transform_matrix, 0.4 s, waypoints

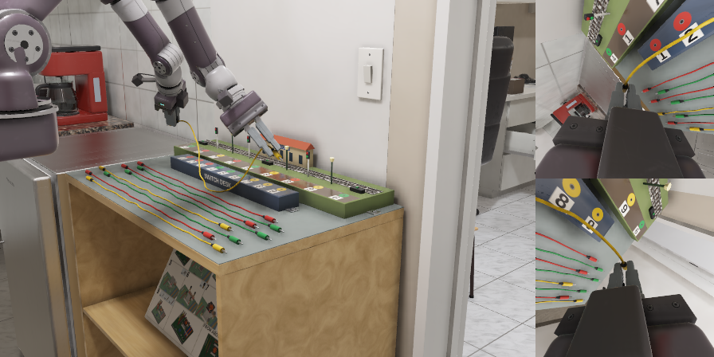R 557 -236 144, 34 -58 -74, 74 -32 59, 9. L 573 243 144, 31 54 -78, -75 -37 -55, 9. Base. Camera -167 -1174 408, 58 77 -27, 80 -61 -1
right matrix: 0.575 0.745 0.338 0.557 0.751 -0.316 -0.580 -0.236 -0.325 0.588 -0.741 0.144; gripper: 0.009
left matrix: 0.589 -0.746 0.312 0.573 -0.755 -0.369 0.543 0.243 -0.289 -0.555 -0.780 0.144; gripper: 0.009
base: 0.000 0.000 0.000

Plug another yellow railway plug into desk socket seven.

right matrix: 0.763 0.361 0.536 0.571 0.609 -0.681 -0.407 -0.178 0.218 0.637 -0.739 0.171; gripper: 0.000
left matrix: 0.810 -0.306 0.500 0.610 -0.537 -0.729 0.424 0.211 0.235 -0.612 -0.755 0.170; gripper: 0.000
